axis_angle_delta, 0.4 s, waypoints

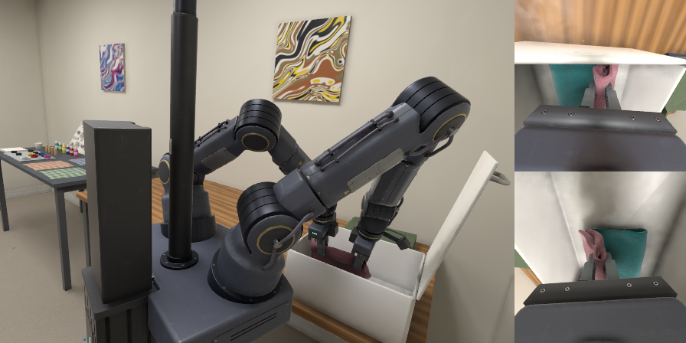R 462 -188 115, 24 23 -94, -91 -28 -30, 17. L 429 -75 115, 29 7 -95, 91 27 30, 17. Base. Camera -278 -577 550, 61 76 -23, 79 -61 8

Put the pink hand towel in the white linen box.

right position: -1.9 -0.6 -1.9; rotation: -0.29 0.95 -0.07 4.8; gripper: 1.2
left position: -1.9 -0.6 -1.9; rotation: -0.35 0.93 -0.10 4.7; gripper: 1.2
base: 0.0 0.0 0.0
